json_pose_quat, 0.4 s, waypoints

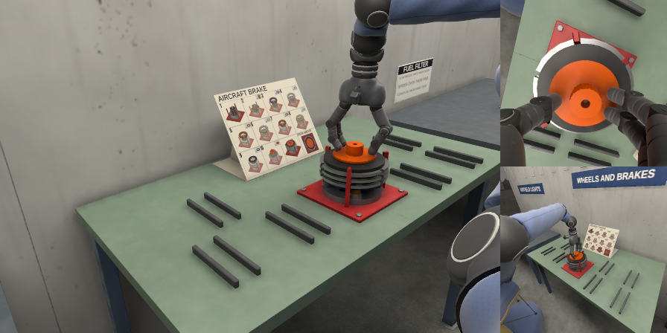R 334 -685 144, 4 -1 -100, 98 -20 4, 62, tips 0 -43 177, 15 42 178, -15 41 178. Base. Camera 243 291 513, 34 -85 -41, -94 -35 -4
{"arm": {"position": [0.334, -0.685, 0.144], "rotation": [0.016, 0.774, 0.633, 0.010], "gripper": 0.062, "thumb": [0.000, -0.043, 0.177], "index": [0.015, 0.042, 0.178], "middle": [-0.015, 0.041, 0.178]}, "base": [0.000, 0.000, 0.000]}

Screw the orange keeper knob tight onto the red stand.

{"arm": {"position": [0.331, -0.682, 0.144], "rotation": [0.043, 0.773, 0.632, 0.035], "middle": [-0.015, 0.042, 0.178]}, "base": [0.000, 0.000, 0.002]}
